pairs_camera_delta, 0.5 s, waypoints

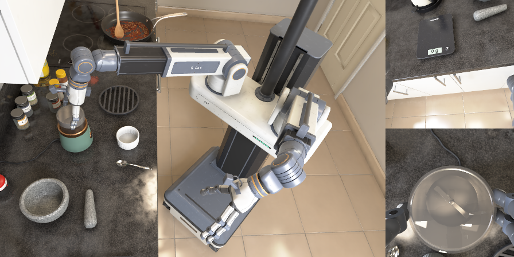R -438 -49 1068, -42 65 63, -37 -76 54, 86, tips 0 -50 146, 12 52 147, -12 54 147. L 37 226 801, -79 51 34, -3 -58 82, 126, tips 0 75 145, 12 -74 147, -12 -74 147. Camera 1033, 14 -61 -78

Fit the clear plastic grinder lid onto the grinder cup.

R: position x=+0 y=+1 z=+0 rotation rx=-0.1 ry=+0.0 rz=+0.0 grip=+5 thumb thumb_x=+0 thumb_y=-4 thumb_z=+0 index index_x=+0 index_y=+3 index_z=+0 middle middle_x=+0 middle_y=+3 middle_z=+0 | L: position x=+0 y=+0 z=+0
